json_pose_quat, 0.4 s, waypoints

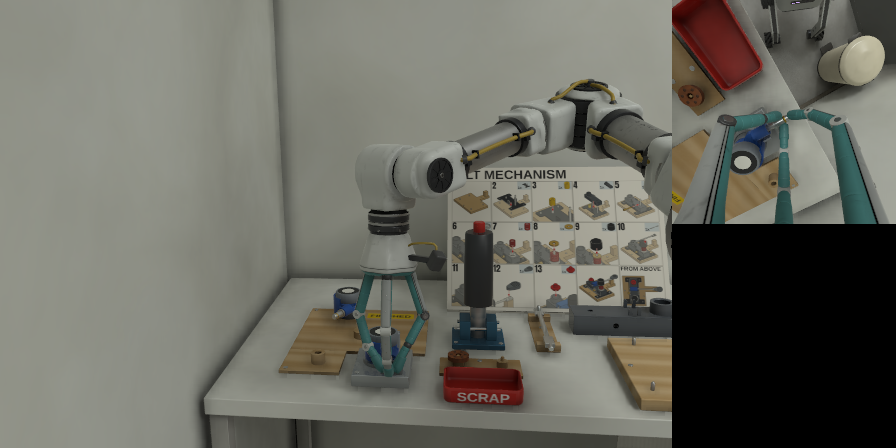R 513 -174 829, -3 8 -100, 61 79 5, 10, tips 0 -10 200, 11 6 199, -10 6 199. Base. Camera 64 679 1277, 52 -82 -23, -85 -52 -3
{"arm": {"position": [0.513, -0.174, 0.829], "rotation": [0.026, -0.323, -0.946, -0.034], "gripper": 0.010, "thumb": [0.000, -0.010, 0.200], "index": [0.011, 0.006, 0.199], "middle": [-0.010, 0.006, 0.199]}, "base": [0.000, 0.000, 0.000]}

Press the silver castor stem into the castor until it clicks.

{"arm": {"position": [0.514, -0.176, 0.829], "rotation": [0.025, -0.322, -0.946, -0.034], "gripper": 0.000, "thumb": [0.000, -0.005, 0.198], "index": [0.006, 0.003, 0.198], "middle": [-0.003, -0.001, 0.196]}}
